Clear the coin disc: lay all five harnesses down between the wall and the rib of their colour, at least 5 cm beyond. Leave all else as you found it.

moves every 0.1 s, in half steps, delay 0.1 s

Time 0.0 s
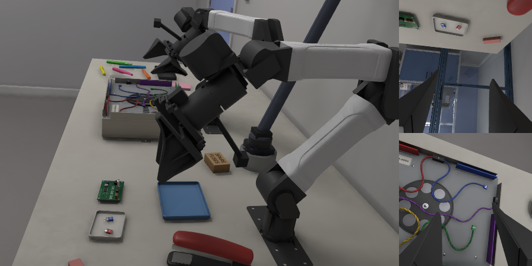C523 R464581578431573501450452572075 L487588407431572489511496401075

hold
R498500496503494497500
R495502488505486491500
R494502479509478484500
R494504471510474480500
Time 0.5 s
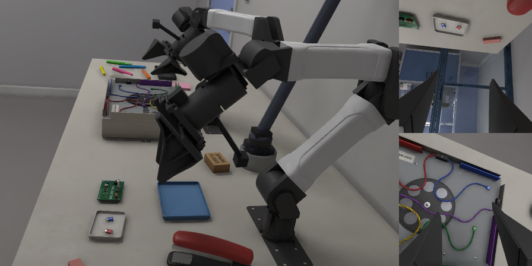C523 R463582575436576498442453567075 L487588407431572489511496401075

R495506466511470478500
R498508463513468477460
R501508466514466478460
R501506466514466478460
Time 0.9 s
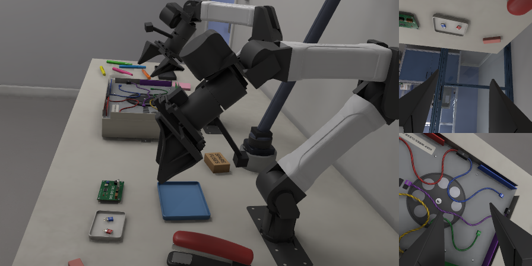C523 R462584569449585492424459550045 L487588407431572489511496401075

R502504467516466479480
R502504467517466481500
R504504469517466481500
R504504469517466481500
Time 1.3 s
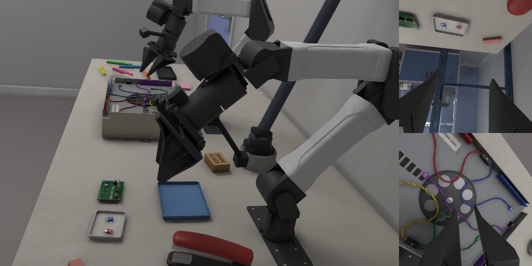C523 R462585563461592492411465530025 L487588407431572489511496401075

R504504471519466482500
R504504471519466485500
R505504473519466485500
R505504473519466485500
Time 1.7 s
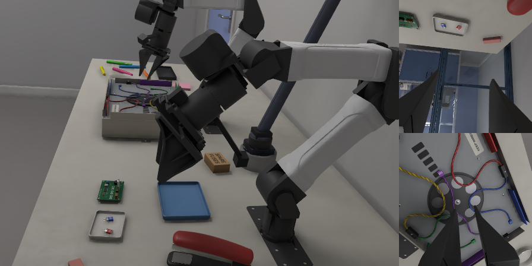C523 R463586556475597496403475502025 L487588407431572489511496401075

R505504473520466486500
R505504473520464486500
R504504474521464489500
R504504474521466489500
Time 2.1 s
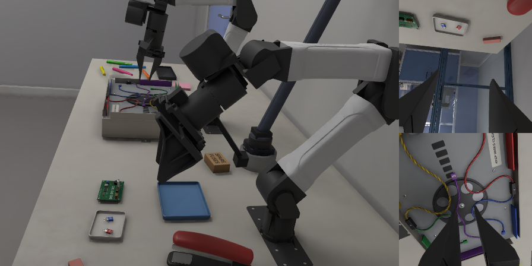C523 R464588551484599504404485478025 L487588407431572489511496401075

R507508474522466490500
R506510476521466492500
R507520480519470490500
R509532487515476492500
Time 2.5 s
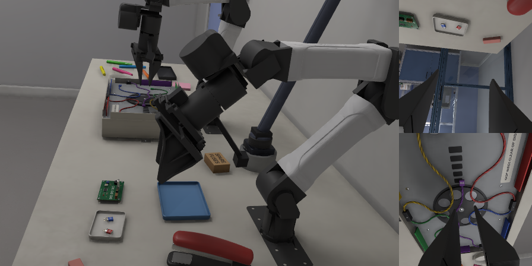C523 R466590546488598514410495456025 L487588407431572489511496401075

R509530492511484494500
hold
R503510500
hold
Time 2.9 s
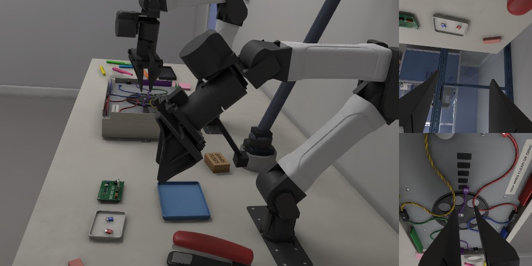C523 R467594545489598517413499451025 L487588407431572489511496401075

hold
R500520503500498497500
R496542504498500496500
R496556504498500496500
R496554504
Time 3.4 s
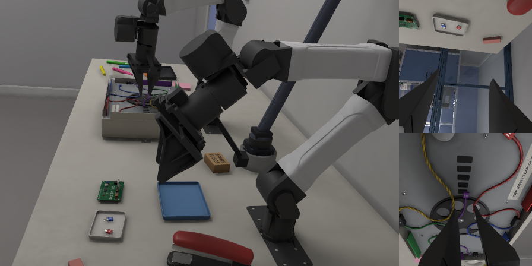C523 R466600546490598517413500450025 L487588407431572489511496401075

R499546504499500499500
R499540504
R502528504
R501520501500500497474
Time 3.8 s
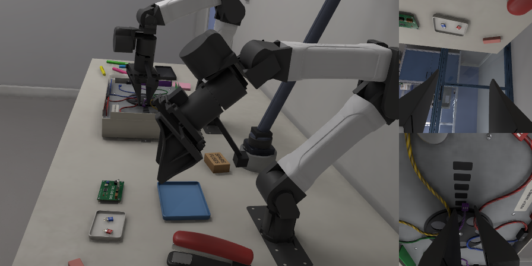C523 R465605546490598516413499450025 L487588407431572489511496401075

hold
hold
hold
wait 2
R493476505502500507500
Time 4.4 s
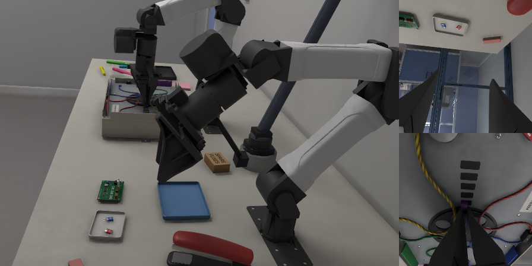C523 R467605547492598516413501450008 L487588407431572489511496401075

R500434516504498511500
R506402535508496515500
R513396552511494518500
R523406568518494516500
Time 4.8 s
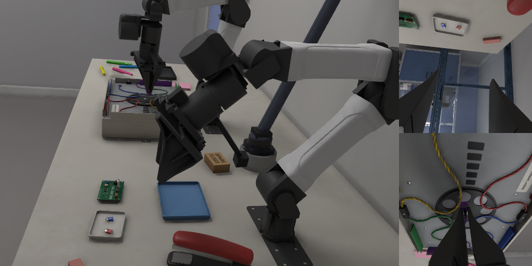C523 R469591553486597522415499448008 L487588407431572489511496401075

R530420578522494514500
R535430582525492514500
R536436583526492515500
R538438587524492516500
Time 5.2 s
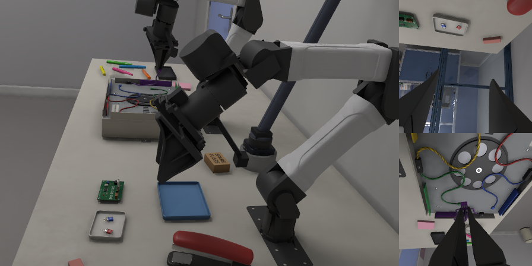C523 R475577568476590535418500443008 L487588407431572489511496401075

R540440594519494512500
R540446597510492506500
R540450597506492502500
R541450598507492504500
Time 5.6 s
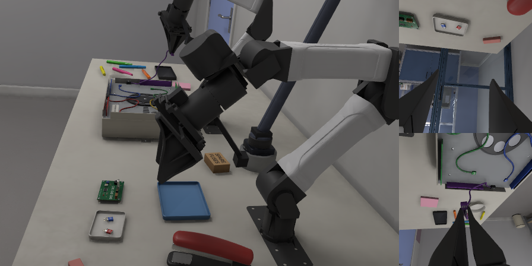C523 R483567587470586542421502439008 L487588407431572489511496401075

R543450597513492506500
R544456601516492506500
R547464603516494503500
R555484592513494498500
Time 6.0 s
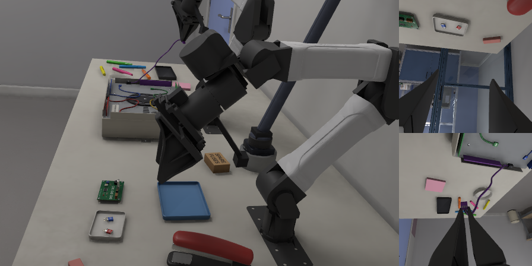C523 R491560604466582546424505435008 L487588407431572489511496401075

R567508573507494493500
R574542549501492487500
R576568532493490483500
R571570523495494482500
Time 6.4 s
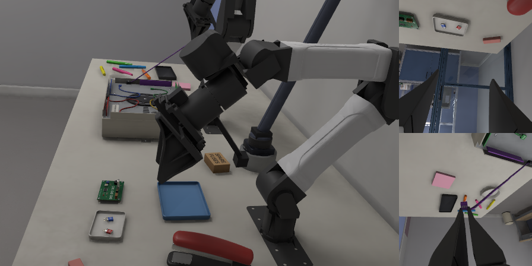C523 R503567615466585541430506429008 L487588407431572489511496401075

R559554521499496483500
R542530519
R532510518
hold
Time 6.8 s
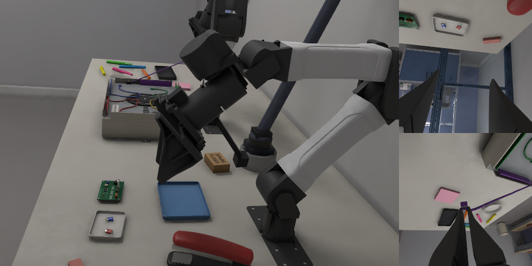C523 R508575616466587536433505426008 L487588407431572489511496401075

hold
R535522518509504487500
R544546520510502485500
R549568520
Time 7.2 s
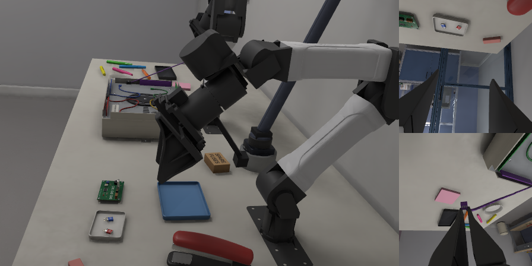C523 R509578616466587537434505425008 L487588407431572489511496401075

R545576519508500488500
R542578513
R537574509
R535568496505500488500
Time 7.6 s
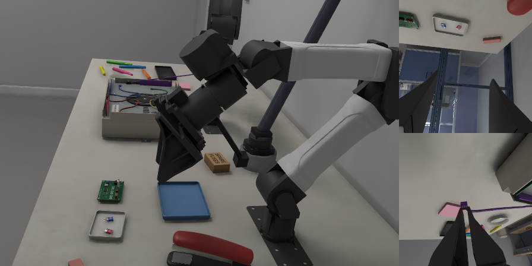C523 R514593617466587537435506424008 L487588407431572489511496401075

R532566483503500487500
R527566473499498483500
R520568472495498482500
R506566481492496485500
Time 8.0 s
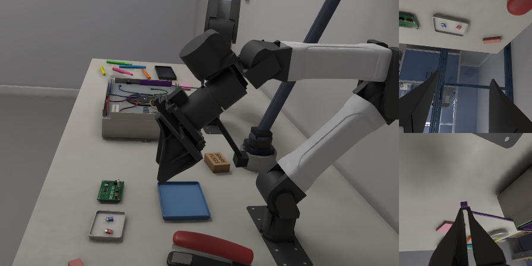C523 R515607611467588533438506422008 L487588407431572489511496401075

R498560490491498489500
R502542494492500491500
hold
hold
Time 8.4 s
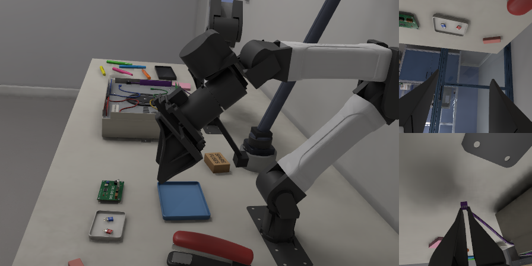C523 R513614611467590530440504420008 L487588407431572489511496401075

hold
R514510494495502490518
hold
hold
hold
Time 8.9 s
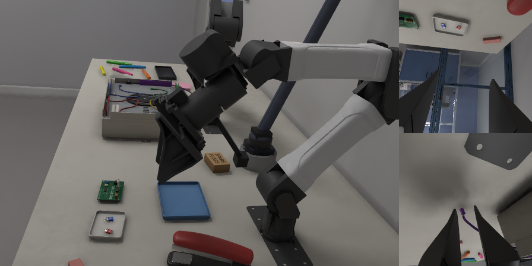C523 R513615611469591529439505421026 L487588407431572489511496401075

hold
hold
hold
R499470504503500503500 L477482514500508500500
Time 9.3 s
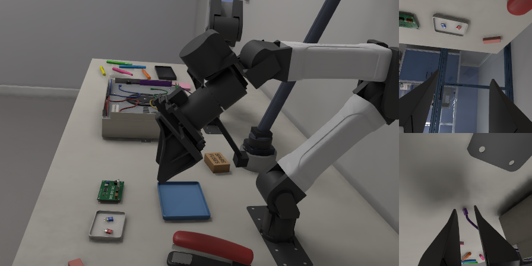C523 R514615611470591529439505421026 L487588407431572489511496401075

R494434510505498507500 L452466533501516499500
R491402513507498507500 L429452550501522499500
R488392513 L420450563501524499500
R471402514504500504500 L419454573500526497500
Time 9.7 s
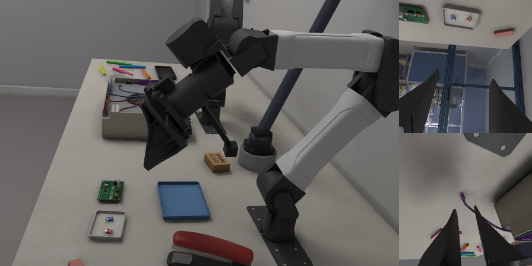C523 R513602612467589531440505420026 L478582413431573498500496400075

R454420518503500505500 L423462581501526496460
R445446520503500505500 L426468589501526496460
R450466520506500505500 L429474595501526496460
R468482515 L437480599500526494474
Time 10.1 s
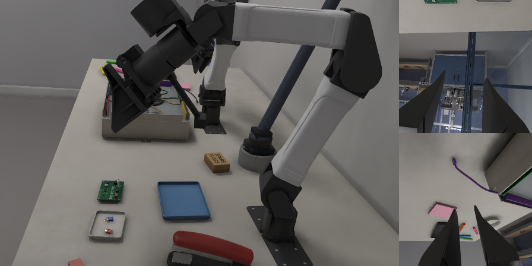C523 R504589615464587533439505421026 L463574429434574510481497402036

R486490509 L441488603500524494500
L450494608500524494500
L454500612500524494500
L462504616500524494500
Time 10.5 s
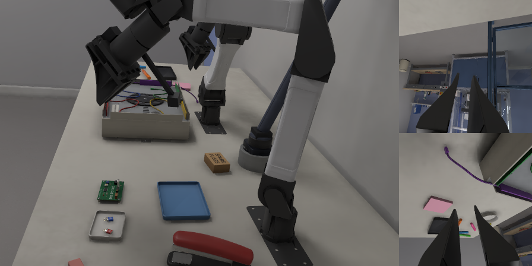C523 R501588616463587534439505421026 L452572449439576521465498407020

L469510617498522496500
L479516617498522496500
L487520617498522496500
L493524617500522494500
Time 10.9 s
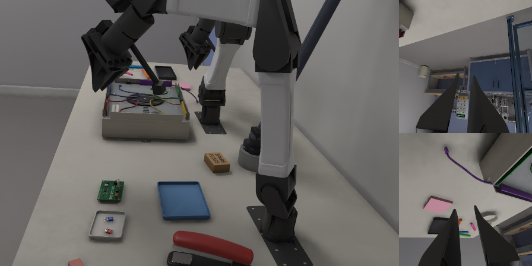C523 R501588616463587534439505421026 L446574471445578530450498413020

L500530618500522494500
L508534614497520495500
L515538615497520495500
L521542615498520496500
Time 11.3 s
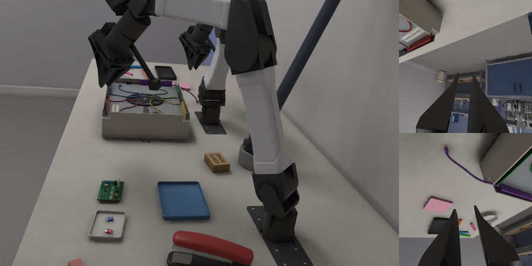C523 R501588616463587534439505421026 L446579493451579537438499421020

L527546612498520496500
L531550607498520496500
L531552597500518497500
L531558570498514496500
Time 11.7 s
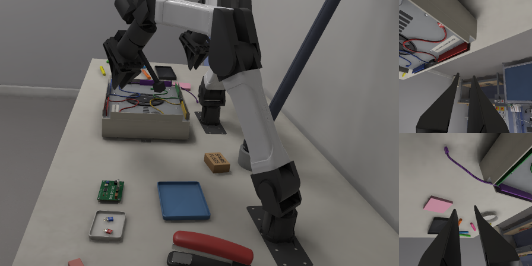C523 R501588616463587534439505421026 L451587514459580543428499431020

L527560548496510496500
L519544527
hold
hold
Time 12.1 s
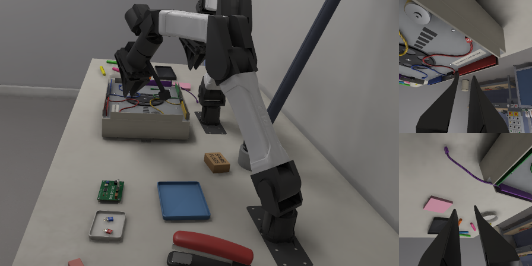C523 R501588616463587534439505421026 L455594522462581544424499435020

L503520503
L501522501497500495500
L495538493498500490500
L490554491498502485500
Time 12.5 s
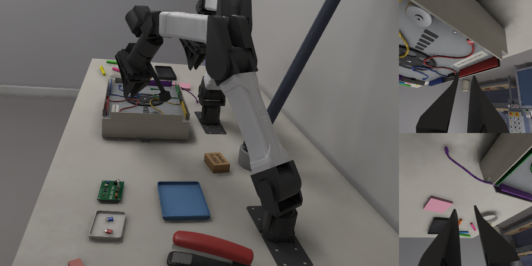C523 R501588616463587534439505421026 L455595522463582544424500435020

L484564494498502487500
L483564498
L486552504500500497500
L490544505
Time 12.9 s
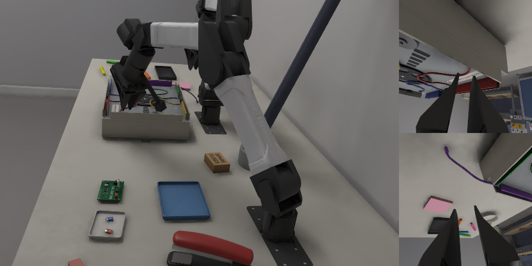C523 R501588616463587534439505421026 L453605521468584543423504436020

L496538502497500497500
L500534494496500496500
L501532493494500495486
L502532494
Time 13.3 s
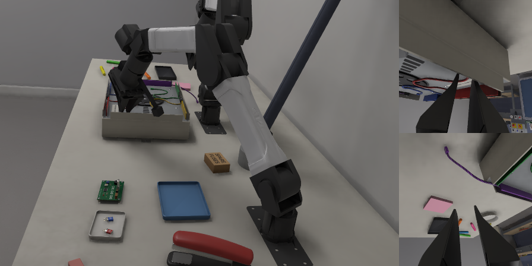C523 R501588616463587534439505421026 L452607522468584544423504436019

hold
hold
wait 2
L499532492494500495517
hold
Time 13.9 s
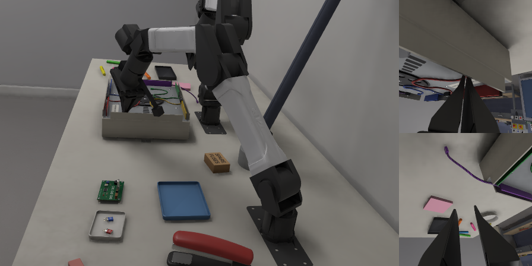C523 R501588616463587534439505421026 L452607522468584544423505436003

hold
hold
L502510491497498497500
L504472490500498500500
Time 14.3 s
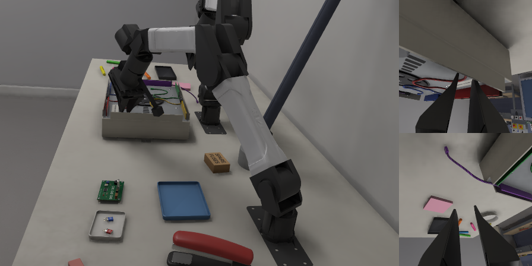C523 R501588616463587534439505421026 L452607523468584544423505436020

L505444486502498504500
L507426483
L505420483
L503424487
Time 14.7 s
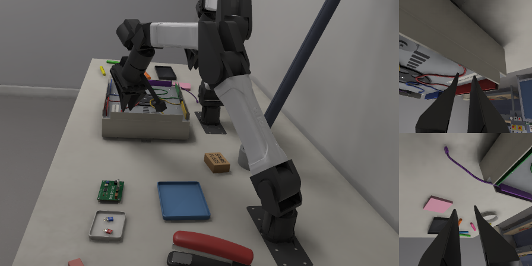C523 R501588616463587534439505421026 L455600520469585543424505436020

L501440490
L497460495
hold
hold
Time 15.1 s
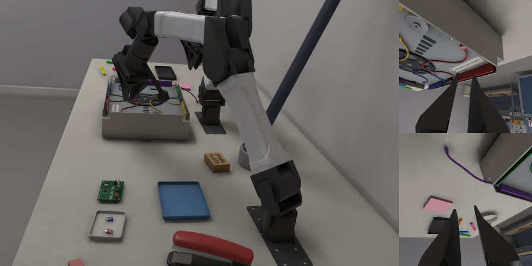C523 R501588616463587534439505421026 L455595519467583544424504436020

hold
L491518508499492499506
L487552518497488497500
L483572519497488497500
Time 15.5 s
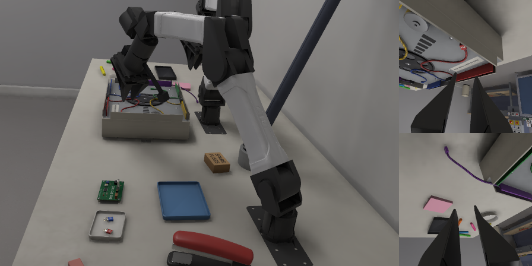C523 R501588616463587534439505421026 L454598520466584543426505433026

L488574516496492496500
L498564511
L502554507
L506542502496500496500
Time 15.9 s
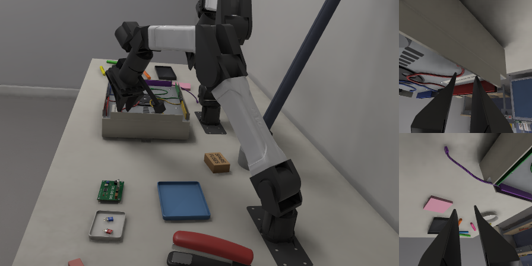C523 R501588616463587534439505421026 L452607522465584541428505430026

L507534498496500496500
L507536498494500495480
hold
hold
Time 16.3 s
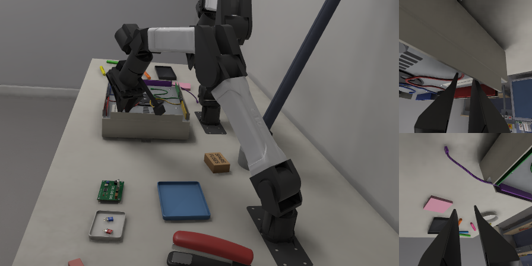C523 R501588616463587534439505421026 L452607522465584541428504430004

hold
L508536499494500495497
hold
L508536497494500495504
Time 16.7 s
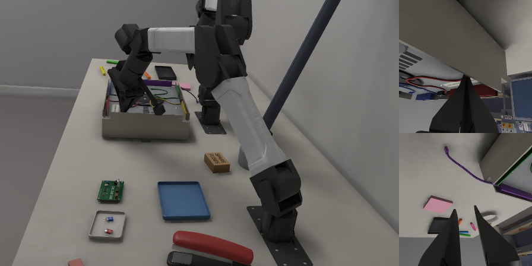C523 R501588616463587534439505421026 L452607522465584541428504430002

hold
L511536499
hold
R500500500500500500500 L500500500500500500500
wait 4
L499462499504502504500
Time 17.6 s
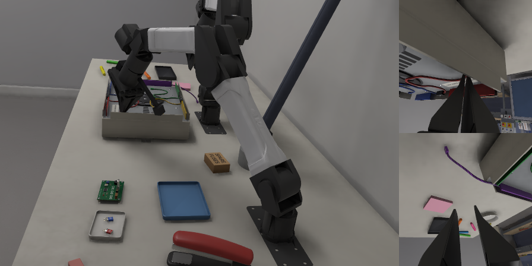C523 R501588616463587534439505421026 L451607522465584541429504430003

L496420496509504508500
L492382491515504513500
L482362481519504517500
L473354468521504521500
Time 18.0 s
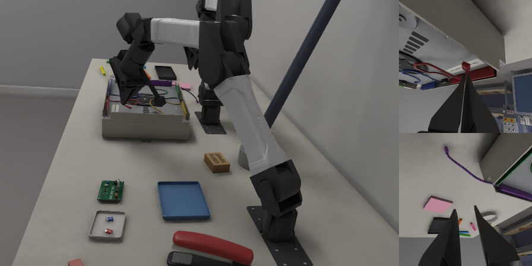C523 R501588616463587534439505421026 L450593520462580546427505432003

L465360458521504521500
L462370450520504520500
L461384444518504519500
L465400434512502516500
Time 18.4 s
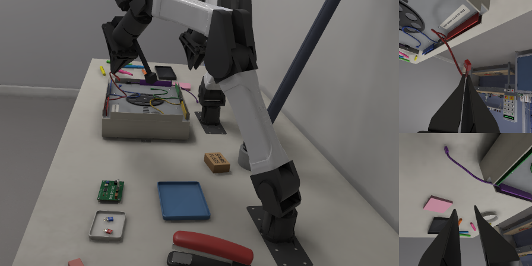C523 R501588616463587534439505421026 L443571512454569556425504434003

L470424425508502512500
L484478424499508504500
L498532424490512496500
L500546422486508495500
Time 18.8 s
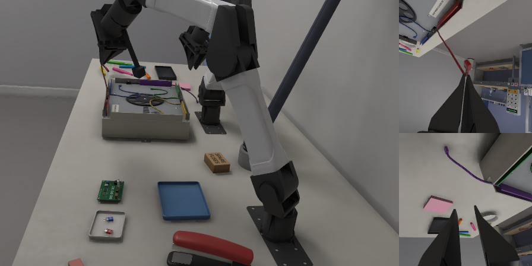C523 R501588616463587534439505421026 L441571500459570558421504439003

L496532435490504499500
L494506455495500503500
hold
L491480468
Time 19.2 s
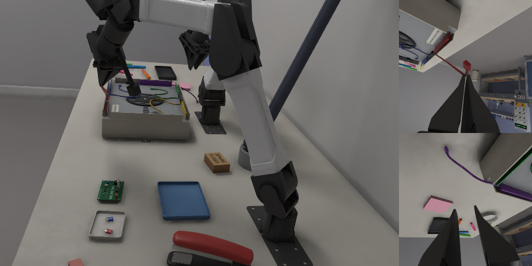C523 R501588616463587534439505421026 L441579496465573558418506443003

hold
hold
L487506457492494503500
L487532446489494501500
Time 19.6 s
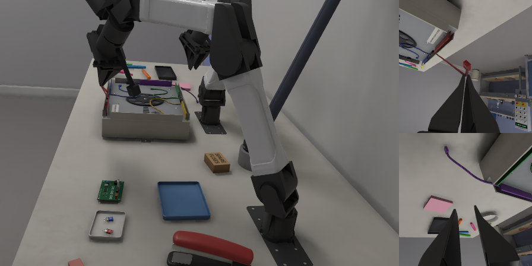C523 R501588616463587534439505421026 L441579496465573558418506443003

L492558442489492498500
L498566445490492499500
L500572449490492499500
L501572453487492499500
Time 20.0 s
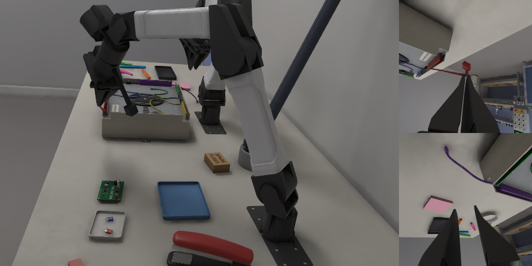C523 R501588616463587534439505421026 L441594491467576556418506443003

L513570461487492497500
L526562467487492497500
L537564474487492494500
L540572482487494494500
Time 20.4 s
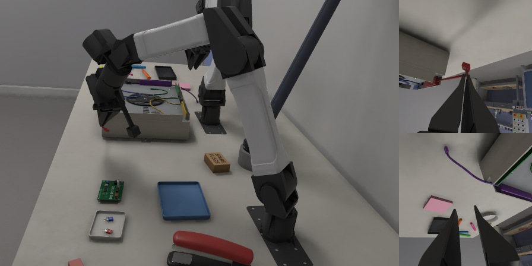C523 R501588616463587534439505421026 L445606490467577554419506442003

L529582491488496492500
L517580499491496492500
L509564492491496492500
L512548487
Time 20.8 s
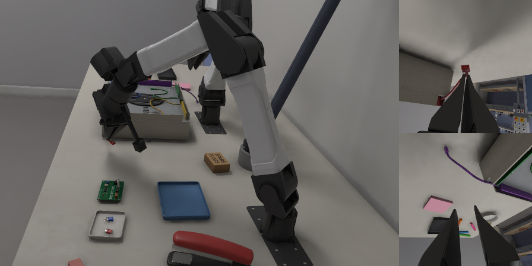C523 R501588616463587534439505421026 L447616493468577554419507442003

L515536484
hold
hold
hold
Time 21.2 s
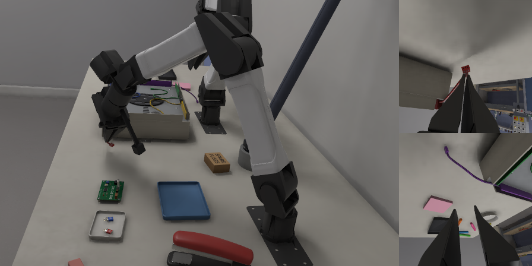C523 R501588616463587534439505421026 L447616493467577554419506442003

hold
hold
L516534482490496491523
hold
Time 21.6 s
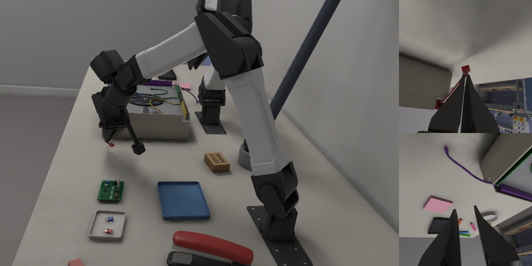C523 R501588616463587534439505421026 L447616493467578554419506442017

hold
hold
hold
hold
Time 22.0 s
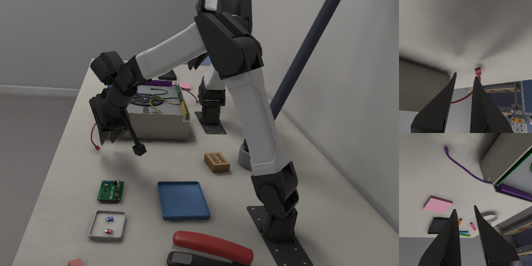C523 R501588616463587534439505421026 L447617492468579552419506441026

R484502497494506498500 L503484500500500500500
R467504495486514495500 L496446504504502504500
R446502492481522491500 L496416504506502505500
R433498491484528488500 L496398507505504507500
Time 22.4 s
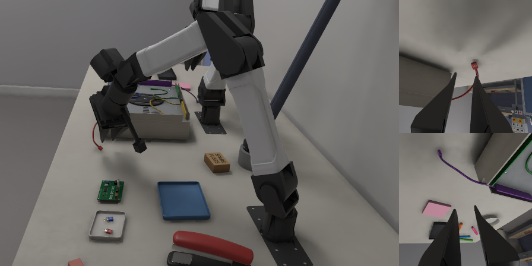C523 R497589615467590530435501424026 L448614492468579553419507442026

R418496484488532487500 L498388509505504507500
R408496477492534488500 L499392513505506507500
R398496471499534489500 L502416515501506501500
R394496465505532491500 L504444522497508497500
